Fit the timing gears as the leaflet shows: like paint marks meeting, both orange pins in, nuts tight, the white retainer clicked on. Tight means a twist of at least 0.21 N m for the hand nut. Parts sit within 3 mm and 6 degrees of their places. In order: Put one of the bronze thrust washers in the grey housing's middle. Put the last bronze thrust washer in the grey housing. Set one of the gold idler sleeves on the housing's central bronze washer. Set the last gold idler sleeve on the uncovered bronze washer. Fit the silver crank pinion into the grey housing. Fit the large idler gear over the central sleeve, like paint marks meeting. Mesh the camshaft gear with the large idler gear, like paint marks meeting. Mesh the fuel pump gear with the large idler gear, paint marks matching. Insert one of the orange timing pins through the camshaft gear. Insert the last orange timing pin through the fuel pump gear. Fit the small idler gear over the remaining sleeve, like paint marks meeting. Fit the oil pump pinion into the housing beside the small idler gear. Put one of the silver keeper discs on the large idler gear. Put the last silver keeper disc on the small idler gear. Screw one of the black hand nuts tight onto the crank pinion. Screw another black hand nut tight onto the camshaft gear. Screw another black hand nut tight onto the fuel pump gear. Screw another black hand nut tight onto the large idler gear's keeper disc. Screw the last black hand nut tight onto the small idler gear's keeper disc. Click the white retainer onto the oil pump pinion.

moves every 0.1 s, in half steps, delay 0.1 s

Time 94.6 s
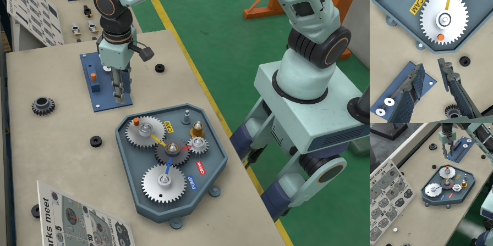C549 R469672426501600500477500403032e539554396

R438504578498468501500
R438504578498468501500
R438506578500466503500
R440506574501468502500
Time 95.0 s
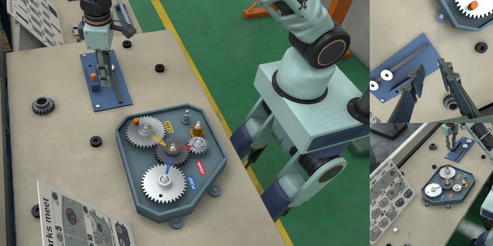C549 R456673444501600500502500400032e526561407

R440512571501468502500e451548548
R446524565498470501500e454550546
R466534542498480501500e468540534
R485536521500488503500
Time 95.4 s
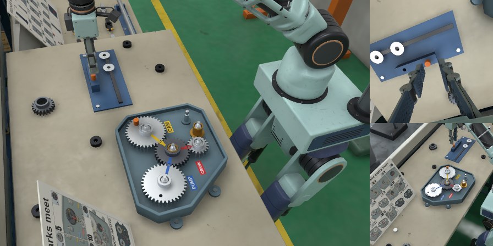C549 R444676459501600499525499403032e515571419

R495524504
hold
hold
hold
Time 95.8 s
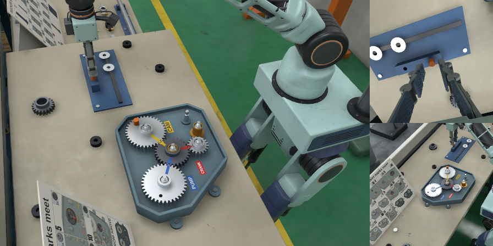C549 R443681460500600499529499404032e513575421

R502514499
R502528499
R499534498
R499530498
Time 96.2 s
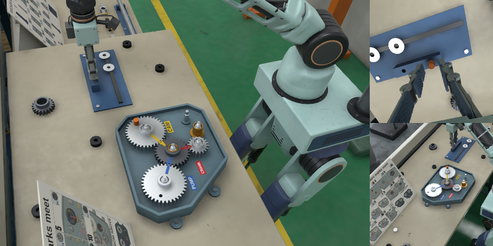C549 R443684460500600500529500404032e512576421

R502518499
R502506499
R500500500
hold
R500500500500500500468
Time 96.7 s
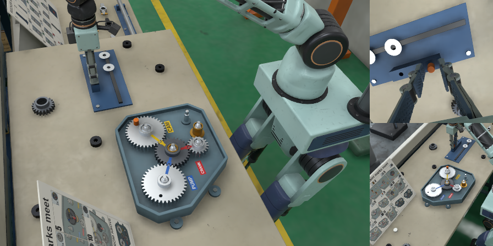C549 R443688459500600500529500404032e511578421

hold
hold
hold
hold
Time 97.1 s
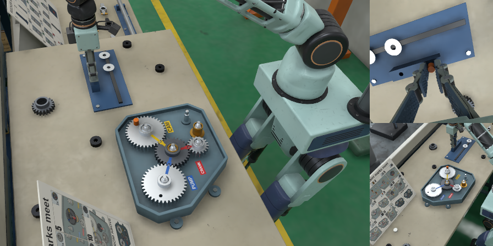C549 R443688459500600500529500404015e511578421

hold
hold
hold
R500474500
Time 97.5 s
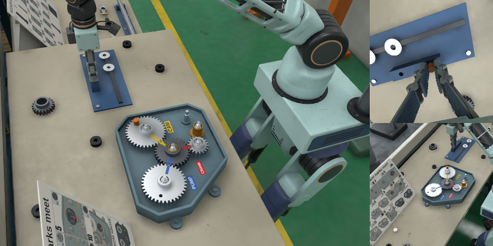C549 R443688459500600500529500404014e511578421

R500444500
R500422500
R500420500
R500448500
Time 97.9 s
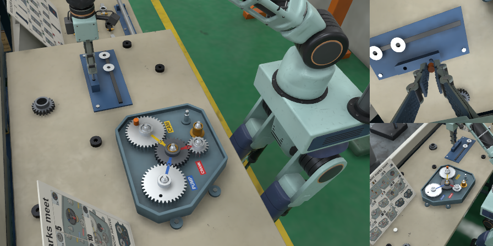C549 R443677459499600500528500404014e514573421

hold
R498500501
hold
R502496499
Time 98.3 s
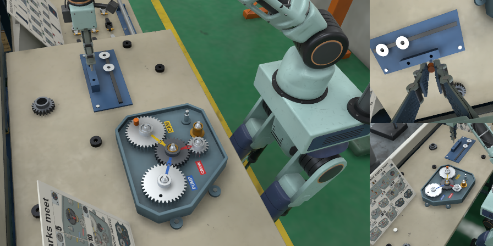C549 R443671460500600500529500404014e516570421

R504480492500498500500
R510462480502494499500
R527466453502488499500
R542480425500484500500e544456452
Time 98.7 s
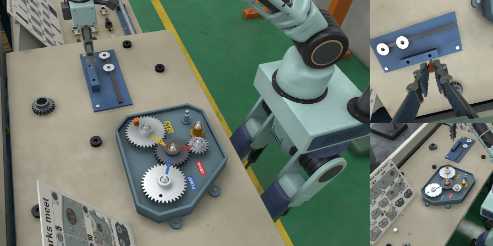C549 R444667458500600500530500405014e518568420

R550492409500482500500
R551496408502482499500
R554500408500482497500
R554500408499482498500
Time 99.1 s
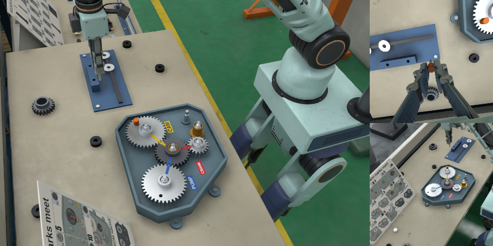C549 R454664439499600501543501410014e529558410

R551500408499480498500
R551498408499480498500
R551500408499482498500e548476467
R552500409500482500500
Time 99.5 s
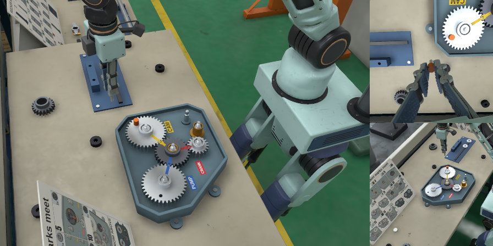C549 R465664419500600500555500417014e540550403

R553500407500482500500
R551498408499482498500
R551498410499482498500
R552500409499482498500
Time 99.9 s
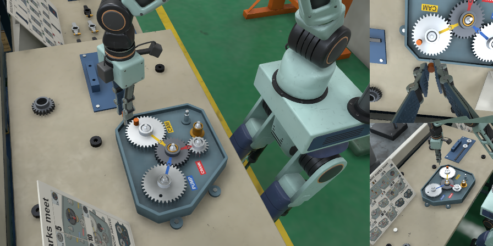C549 R477664398499600500566501425014e550546398

R553500407499482498500
R553500407500480500500
R550500409500480500500
R551502410499482498500e527502473
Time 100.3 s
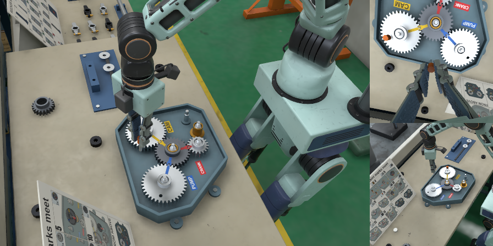C549 R488664378499600500576501435014e558544394

R549514414499482498500e521508467
R545528422500482500500e512512469
R526540451500488500500
R510544480499492498500
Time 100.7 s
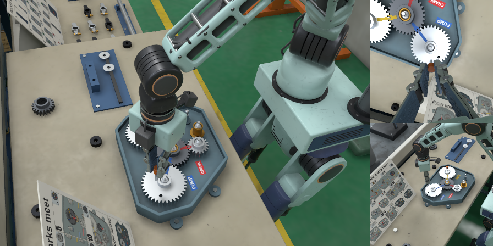C549 R498667359500600501585501447014e563545388

R500528497
hold
hold
hold
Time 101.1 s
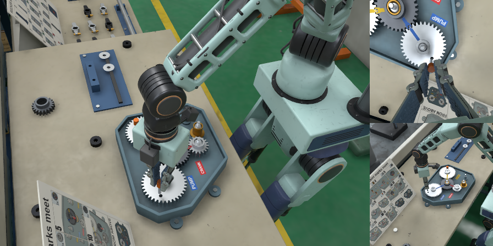C549 R500673356500600500586500450014e560547385

R501512502
R504524502497500500500
R503530500
R500528500
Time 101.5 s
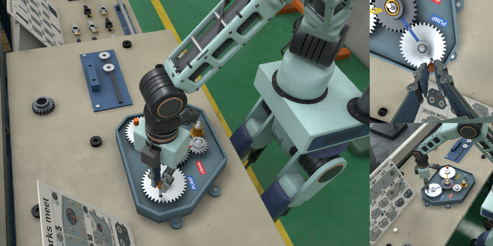C549 R500676357500600499586499450014e560548384

R502526499
R500524500
R500524500
R500524500
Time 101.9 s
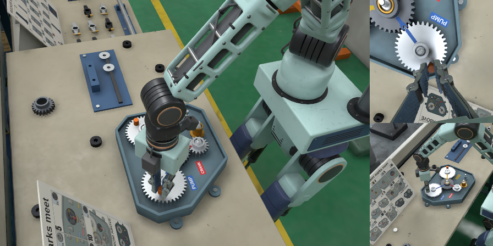C549 R500681356500600499586499450014e557550382

R500514500
hold
hold
R500500500500500500514
